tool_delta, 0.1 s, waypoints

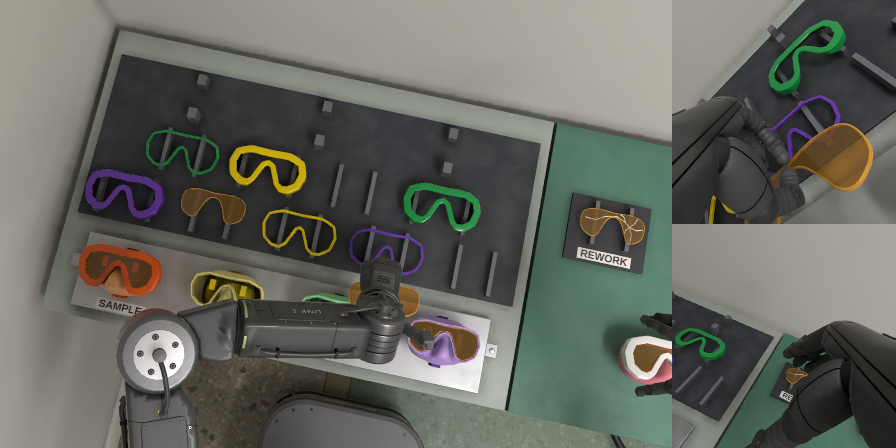R 431 854 -55, -45 89 8, 18 0 98, 81, tips 12 -9 104, 18 87 105, 3 88 106, -10 88 102, -23 85 88. L 96 1058 46, -3 99 -12, -21 -13 -97, 0, tips 15 -29 91, 15 -47 92, 5 -37 55, -8 -34 50, -17 -33 45. Base. Camera 1146, 1 99 14, 100 -1 0

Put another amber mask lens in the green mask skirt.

R500500500500500500500t500500500i500499500m500500500r500500500l500502499 L427545495491499499501t500493497i501508495m500500498r500499498l500499499 B500500500
